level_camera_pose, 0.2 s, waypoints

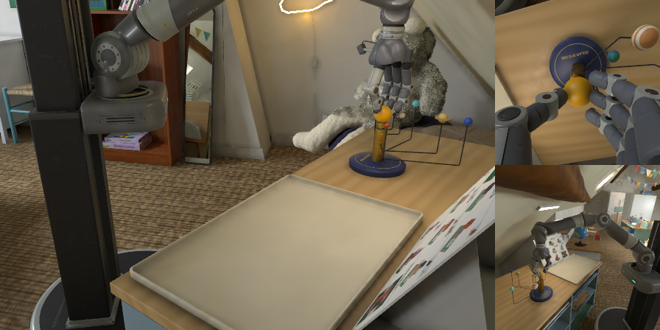R 374 298 1161, 0 100 0, 81 0 59, 30, tips 0 -26 176, 30 23 177, 0 28 178, -30 23 177. Base. Camera 1207, 0 38 92, 100 0 0
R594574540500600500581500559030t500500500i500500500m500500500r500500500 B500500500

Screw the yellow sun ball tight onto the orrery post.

R594575540500600500598500520016t500504499m500494499
